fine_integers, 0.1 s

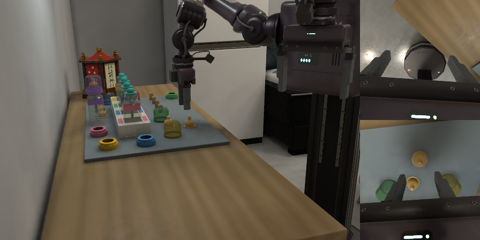R 320 -366 92, 0 0 -100, 60 80 0, 54. L 501 104 230, 0 0 -100, 0 -100 0, 110. Base. Camera 1180 332 384, -73 -61 -30, -63 77 -3
32047,-36579,9245,9835,29809,23,5378,50110,10371,22987,-31398,10,31,11000,0,0,0

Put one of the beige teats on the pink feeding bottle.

30849,-35679,7792,9841,29842,43,5378,50128,10359,22986,-31404,9,33,11000,2,-4,-1
